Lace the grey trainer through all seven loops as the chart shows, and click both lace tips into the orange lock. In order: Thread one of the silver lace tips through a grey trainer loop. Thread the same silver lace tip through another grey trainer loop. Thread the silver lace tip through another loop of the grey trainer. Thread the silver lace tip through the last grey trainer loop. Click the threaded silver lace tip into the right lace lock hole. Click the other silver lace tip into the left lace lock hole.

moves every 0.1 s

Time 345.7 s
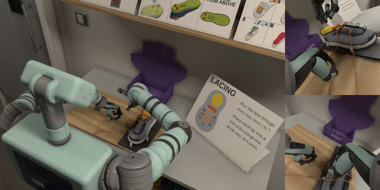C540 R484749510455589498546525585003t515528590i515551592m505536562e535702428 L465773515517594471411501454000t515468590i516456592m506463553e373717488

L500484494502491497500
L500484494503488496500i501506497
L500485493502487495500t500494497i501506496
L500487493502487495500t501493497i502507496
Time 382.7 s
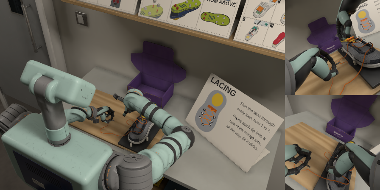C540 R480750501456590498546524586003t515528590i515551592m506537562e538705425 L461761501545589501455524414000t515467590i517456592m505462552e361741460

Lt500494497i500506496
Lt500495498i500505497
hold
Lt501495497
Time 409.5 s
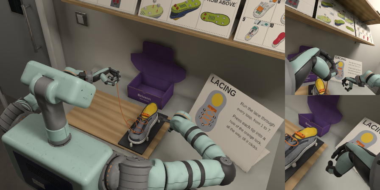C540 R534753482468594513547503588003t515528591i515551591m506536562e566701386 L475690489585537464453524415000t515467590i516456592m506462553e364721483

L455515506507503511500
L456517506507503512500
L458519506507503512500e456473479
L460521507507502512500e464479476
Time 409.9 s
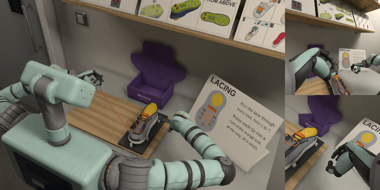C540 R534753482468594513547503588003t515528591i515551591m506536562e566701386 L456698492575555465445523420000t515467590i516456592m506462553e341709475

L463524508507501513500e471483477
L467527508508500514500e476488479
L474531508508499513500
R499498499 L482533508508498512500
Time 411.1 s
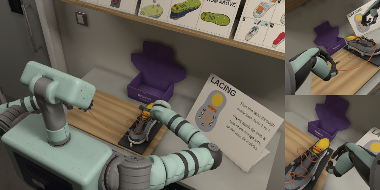C540 R512747493468594513547503588003t515528591i515551591m506536562e557703404 L436746504537593498444521420000t515467590i516456592m506462553e337721461

R458494520498500502500e475501535 L525527504502495501500
R461498519496500504500e474502532 L535522503500495498500
R470500515496500505500e478501525 L535514501500496496500
R478501510496500505500 L530507500500498496500
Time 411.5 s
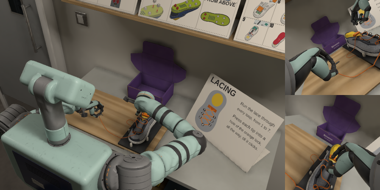C540 R496746501465593509547509588003t515528591i515551591m506536562e547703418 L447756506537593502449522417000t515467590i516456592m506462553e352735461

R481501507496500504500 L527504499499498496500
R482501508496501504500 L527503498499498496500
R481502509495501505500 L527503499499498496500
R481502509495500505500 L525502499499498496500
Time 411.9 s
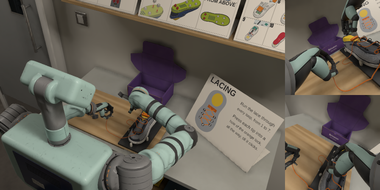C540 R486748505458591501546520586003t515528591i515551591m506536562e539703425 L461759507543590501453524415000t515467590i516456592m506462553e363742461

R488501506497500503500 L515500499
hold
R500498498
hold
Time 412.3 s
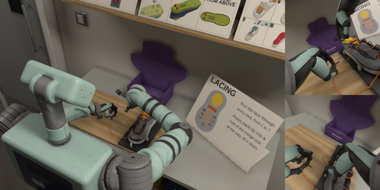C540 R483749507455589498546524586003t515528591i515551591m506536562e536703427 L465760507545589501455524414000t515467590i516456592m506462553e367743461

hold
hold
hold
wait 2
R501498498 L501498498
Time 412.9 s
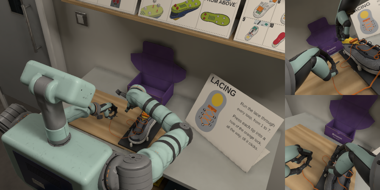C540 R483748507455589499546524586003t515528591i515551591m506536562e536703427 L465759507545589501455524414000t515467590i516456592m506462553e367743461

R502498498
hold
hold
L500499499
R498499498
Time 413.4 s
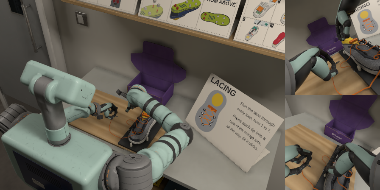C540 R483748507455589499546524586003t515528591i515551591m506536562e537703427 L465759507545589502455524414000t515467590i516456592m506462553e367744461

R491502497499502497500
R484505495498504493500
R477508493497504490500
R474510493496505489500
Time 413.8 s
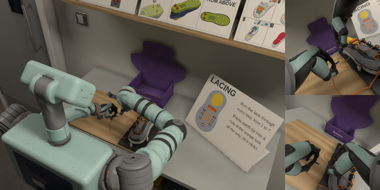C540 R475752505465594498553522582003t515528591i515551591m506536562e531703430 L465760507545589502455524414000t515467590i516456592m506462553e367744461

R477510494496504490500
R481509496498503493500
R487508498499502496500
R493507500
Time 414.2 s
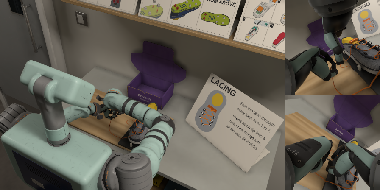C540 R468757504474597496558519579003t515528591i515551591m506536562e521703435 L465760507545589502455524414000t515467590i516456592m506462553e367744461

R497506500
R499505500
hold
R500499499
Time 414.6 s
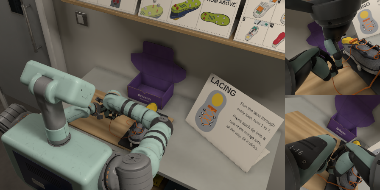C540 R468759505474597496558519579003t515528591i515551591m506536562e519704435 L465760507545589501455524414000t515467590i516456592m506462553e367744461

hold
Rt500505499i500496500
hold
Ri501495501
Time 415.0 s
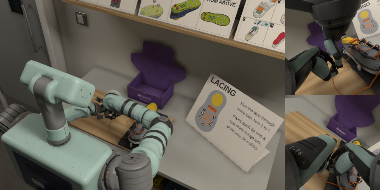C540 R468759505474597496558519579000t515532590i515547592m506536562e519704435 L465760507545589502455524414000t515467590i516456592m506462553e367744461

Rt500503500i501495500
Rt500503500i501495499
Rt500499500i500499499
Rt500501498i500497498m500500499
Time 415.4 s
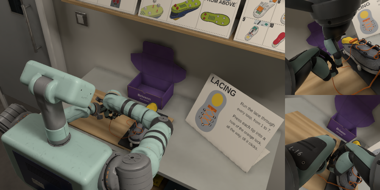C540 R468759505474597496558519579000t515533591i516545592m506536562e519704435 L465760507545589501455524414000t515467590i516456592m506462553e367744461

Rt500502498m500500498
Rt501503498i501496498m500500497
Rm500500497
Rm500500497 Lt502494497i501506497
Rt500504499i500496498 Lt501500500i500501500
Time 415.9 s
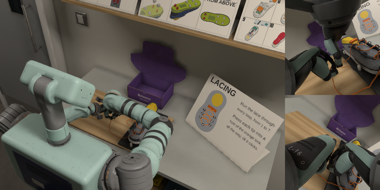C540 R468759505474597496558519579000t515533590i516545592m506536558e519704435 L465760507545589502455524414000t515467590i517456592m506462553e367743461

Rt500504498i500495497m500500498 Lt500501500i500499500
Rm500500497 Lt500502500i500498500
Rt501502499i501497499 Lt500502500i500497500
Rm500501499 Lt500503500i500496500
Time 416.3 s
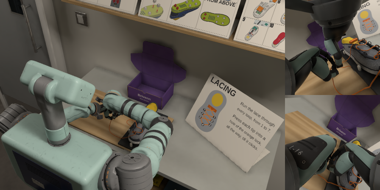C540 R468759505474597496558519579000t515533590i516545592m506537556e519704435 L465759507545589502455524414000t515468591i517455592m506462553e367744461

Lt500504500i499496500
Rt500502499 Li499497500
Rm500500501 Lt500501500i499497500m500501504
Lm500500505
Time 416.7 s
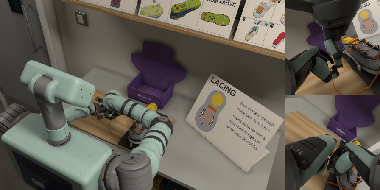C540 R468759505474597496558519579000t515532590i516544592m506537555e519704435 L465760507545589501455524414003t515472591i516450592m506463554e367744461

L498496500m500500505
L493492502m499500505
L490490504m499500504
L489490505m500500503
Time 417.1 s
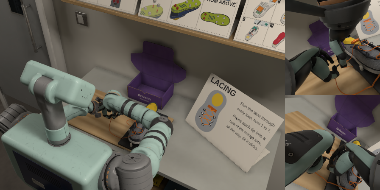C540 R468759505474597496558519579000t515532590i516544592m506537556e519704435 L463758508545589502455524414003t515472591i515449592m505463560e365742462

L492492503m500500502
L497495500i500501499
hold
hold
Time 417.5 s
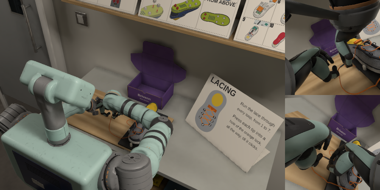C540 R468759505474597496558519579000t515532590i516544592m506537556e519704435 L460755509545589501455524414003t515472591i515449591m505463562e363741463

hold
hold
L502501498498501496500
L505505496496503491500
L507507494494504489500
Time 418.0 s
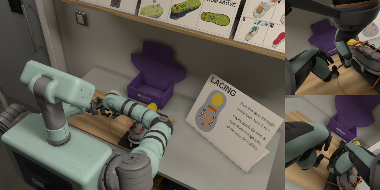C540 R468759505474597496558519579000t515532590i516544592m506537556e519704435 L461757509551586498454525415003t515472591i515449591m505463562e362741462

L508508494493504489500
L507506496495503490500
L505504497497502493500
L502501497498501496500
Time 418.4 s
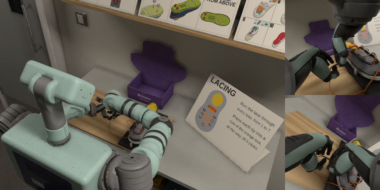C540 R468759505474597496558519579000t515532590i516544592m506537556e519704435 L465760507562577489454524415003t515472591i515449591m505463562e361741460

hold
hold
hold
Lt499495500i500505500
hold
